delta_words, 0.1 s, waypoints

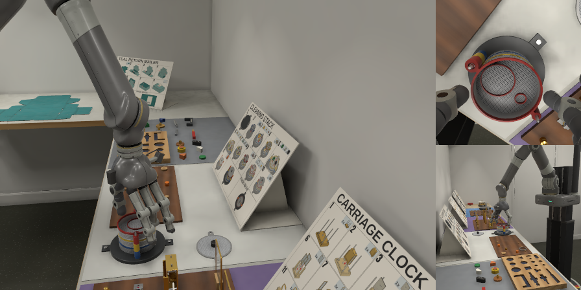R -199 520 767, 1 100 -1, 76 -2 -65, 96, tips 0 -63 176, 30 96 175, 0 56 178, -30 96 175. Base. Camera 613, 1 38 92, 100 -2 0

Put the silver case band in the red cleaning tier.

R up 11 away 1 tipaway 0 open 13t500496500i500519489m500508500r500521488 B500500501
